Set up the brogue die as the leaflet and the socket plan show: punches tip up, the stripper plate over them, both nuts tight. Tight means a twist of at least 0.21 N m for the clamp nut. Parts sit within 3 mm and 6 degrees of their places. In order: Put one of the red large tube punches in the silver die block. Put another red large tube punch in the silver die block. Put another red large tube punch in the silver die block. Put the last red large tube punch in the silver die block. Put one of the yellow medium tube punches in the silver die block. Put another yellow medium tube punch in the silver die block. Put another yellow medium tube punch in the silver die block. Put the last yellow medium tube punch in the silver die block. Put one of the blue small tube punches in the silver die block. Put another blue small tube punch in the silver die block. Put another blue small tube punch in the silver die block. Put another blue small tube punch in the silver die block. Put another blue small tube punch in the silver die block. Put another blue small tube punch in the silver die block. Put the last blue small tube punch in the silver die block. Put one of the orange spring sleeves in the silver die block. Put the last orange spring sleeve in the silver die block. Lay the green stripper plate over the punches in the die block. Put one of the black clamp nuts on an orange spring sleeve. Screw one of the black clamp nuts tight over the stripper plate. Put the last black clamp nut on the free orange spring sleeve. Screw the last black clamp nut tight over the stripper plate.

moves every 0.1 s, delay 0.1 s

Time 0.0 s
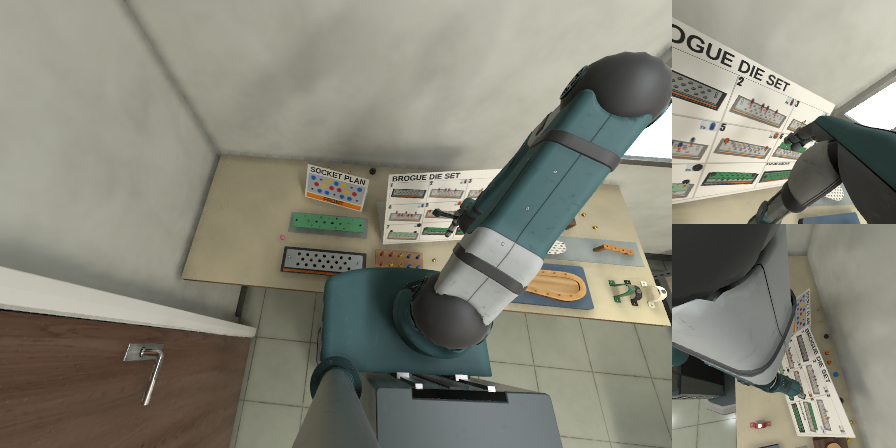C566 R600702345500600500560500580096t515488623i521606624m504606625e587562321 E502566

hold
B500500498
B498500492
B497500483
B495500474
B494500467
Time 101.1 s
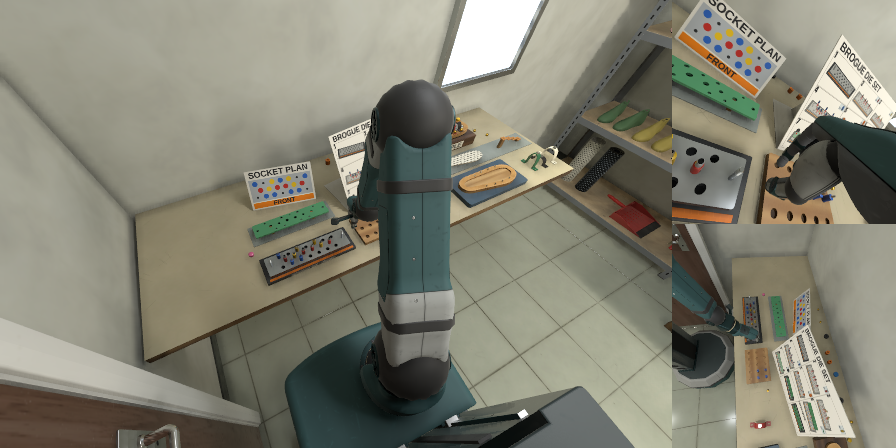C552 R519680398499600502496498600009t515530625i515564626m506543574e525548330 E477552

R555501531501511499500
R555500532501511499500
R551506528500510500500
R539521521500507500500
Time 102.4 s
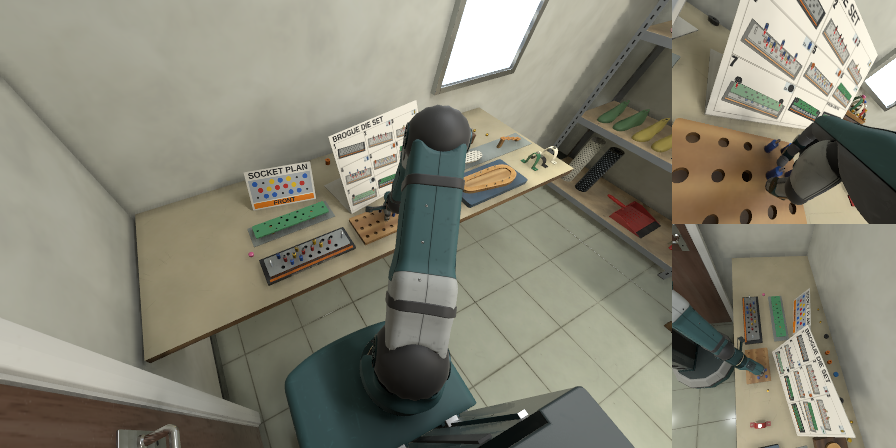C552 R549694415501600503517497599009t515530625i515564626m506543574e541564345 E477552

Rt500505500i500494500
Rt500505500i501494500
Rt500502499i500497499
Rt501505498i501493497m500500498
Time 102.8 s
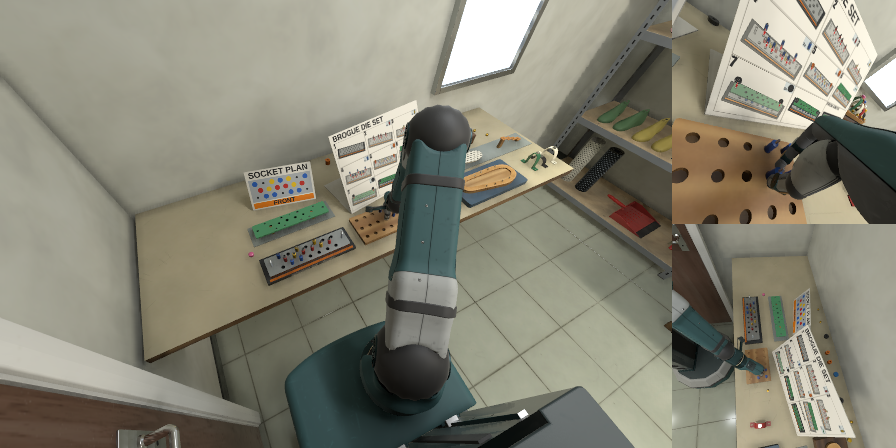C552 R549694415501600503517497599001t515535625i516558627m506543574e541564345 E477552

Rt501508497i502491496m500500497
Ri501492497m500500497
R500495500t501509498i501493498m500500497
R500482500m500500497
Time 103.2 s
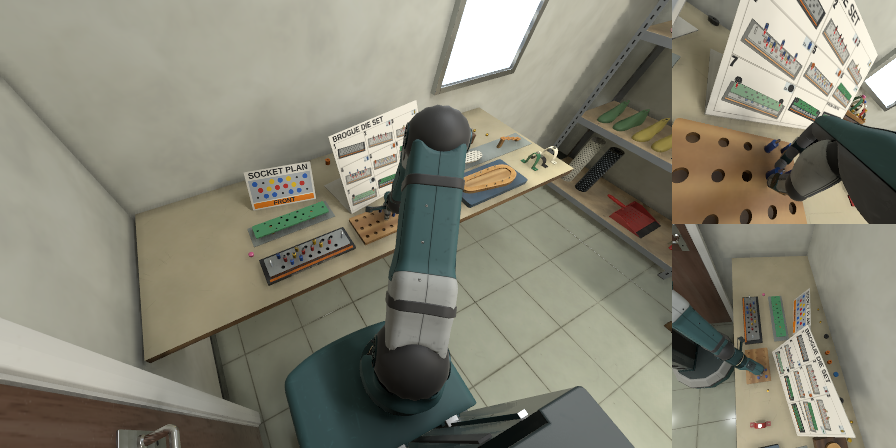C552 R549694415501600503517497599001t515535624i516557625m506544572e541564345 E477552

R497468499m500500497
R491457496500499500500
R480458491500496500500m500500497
R465472485499493500500
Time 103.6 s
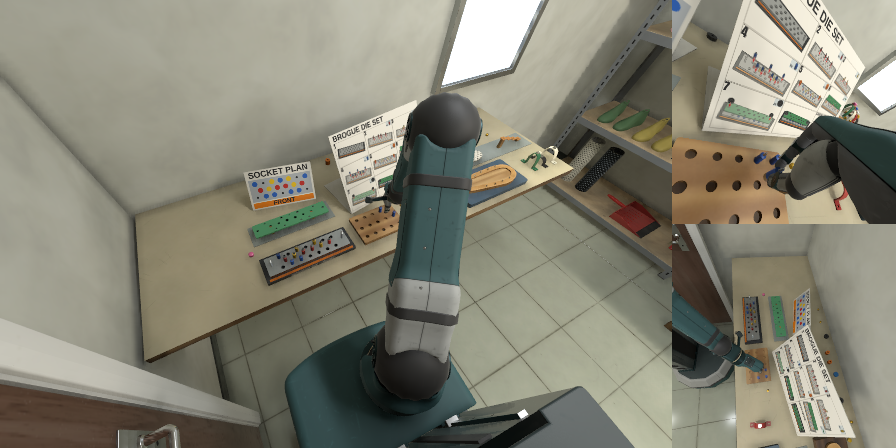C552 R547680414500600504516496599000t515535625i516558626m506544568e539556338 E477552

R453488479499491500500
R448497477499489500500m500500497
R447499477500489500500
R446500477500488500500
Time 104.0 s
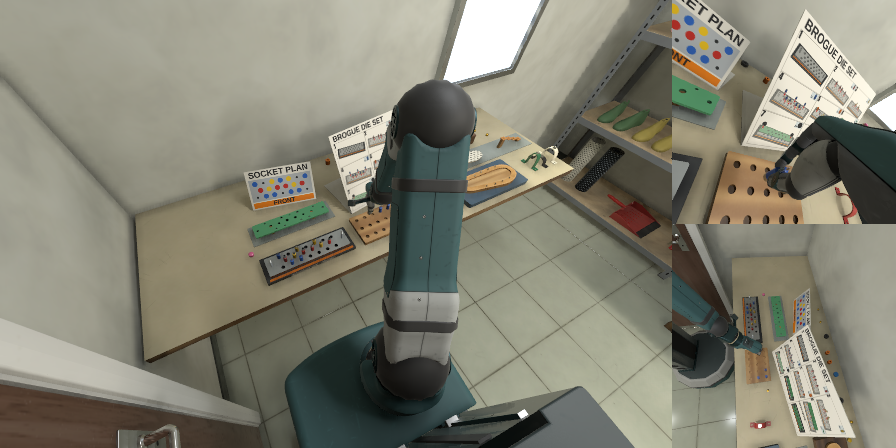C552 R529675406501600503502497600000t515535625i516558626m506544565e532548330 E477552

R445501477500488501500m500501498
R445501476499488501500
R445500476499487501500
R445500476500486500500
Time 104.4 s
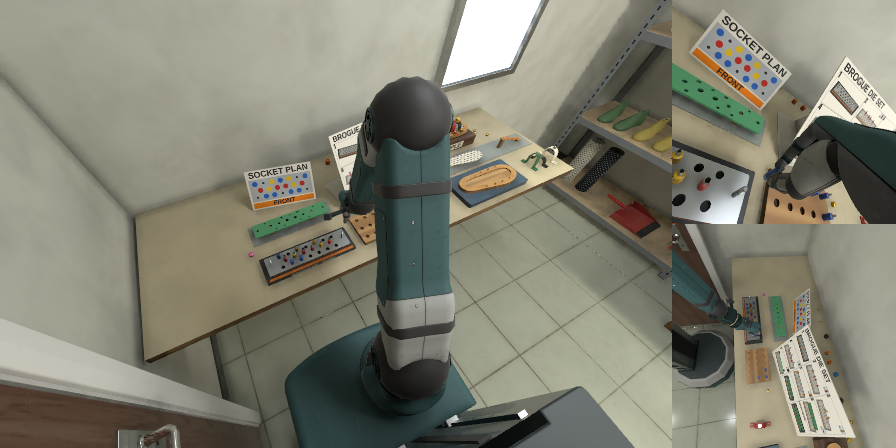C552 R510675398500600503487497599001t515535625i516558626m506545563e523546327 E477552

R445500476500486500500
R445501476500487501500
R448507478500488501500
R458519482500490501500
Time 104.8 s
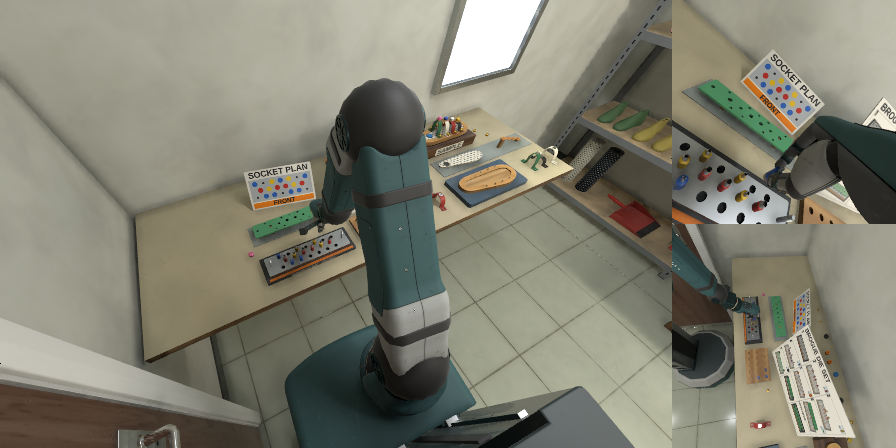C552 R489675388499600503468497595001t515535625i516558626m506545563e514545323 E477552

R470528488499493500500
R484530493499496500500
R493523497
hold
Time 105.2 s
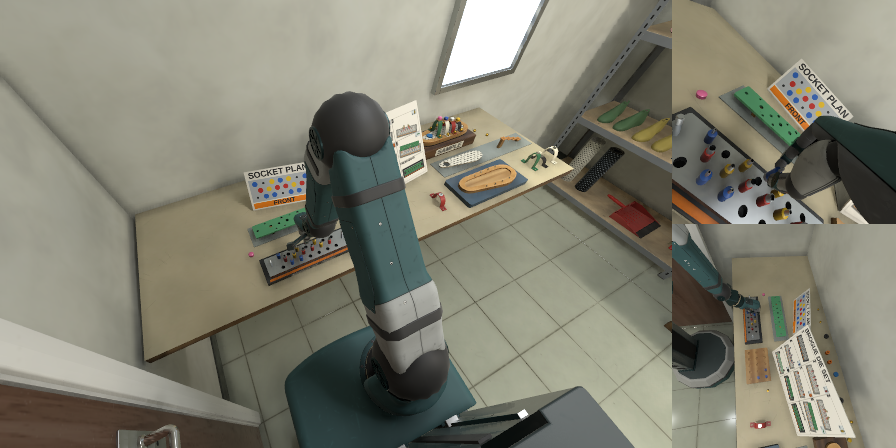C552 R477686383499600502458498591001t515535625i516558626m506545563e506551328 E477552

R499503500
hold
hold
R500500500
R501502499
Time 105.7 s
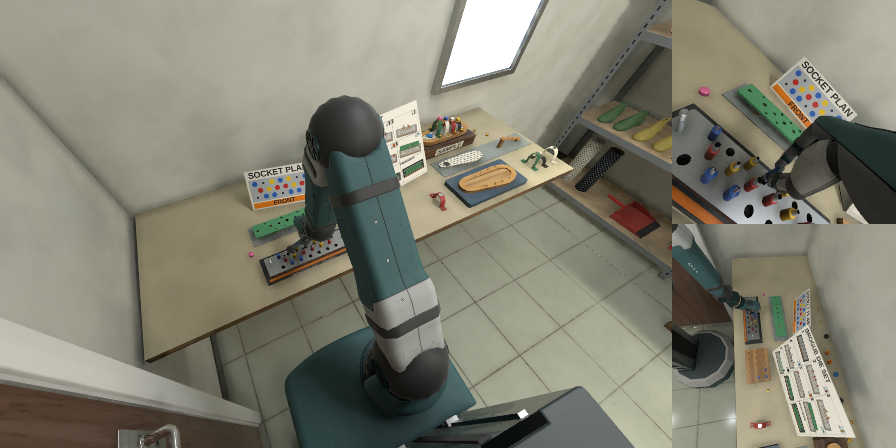C552 R476688383499600502458498591001t515535625i516558626m506545563e505553330 E477552

R501504499
R501506500
R500506501
R500506500
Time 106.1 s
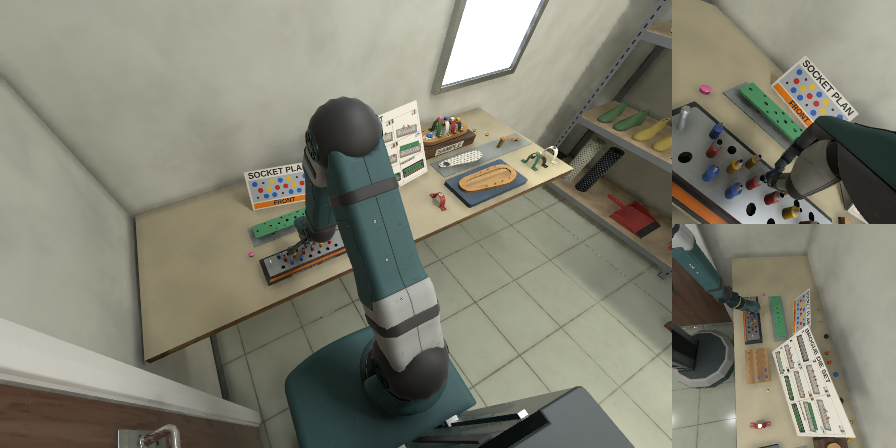C552 R477689383499600502458498591001t515535625i516558626m506545563e504554331 E477552

R500506500
R500506500
R500506500
hold
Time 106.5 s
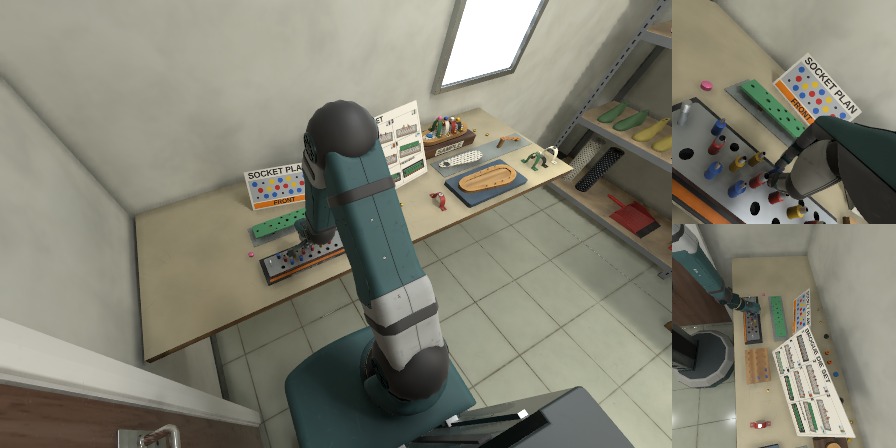C552 R477692383499600502458498591001t515535625i516558626m506545563e504556333 E477552

hold
Rt500507498
Rt500503499i500497499
Rt500499500i500501500
Rt500497500i500503500
